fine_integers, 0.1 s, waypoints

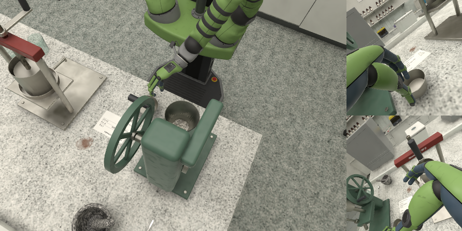R 523 -267 462, 22 84 -49, 91 -36 -21, 118, tips 15 -28 141, 23 110 144, 6 110 144. L 540 55 86, 32 -12 -94, -88 33 -35, 39, tips 15 -14 146, 23 -68 144, 6 -68 144. Camera 1059 346 989, -43 -17 -89, -46 89 5
52311,-26704,46206,-19205,-11387,-9255,11810,1507,-2774,14082,2316,11015,14384,617,11043,14375,53995,5547,8598,-16592,23891,-4244,3885,1524,-1429,14644,2337,-6797,14354,617,-6831,14392

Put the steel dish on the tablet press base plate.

52278,-26679,46223,-19209,-11398,-9266,11810,1507,-2774,14083,2316,11015,14384,617,11042,14376,54319,5448,7823,-16590,23892,-4244,3154,1524,-1929,14644,2337,-6297,14354,617,-6331,14392
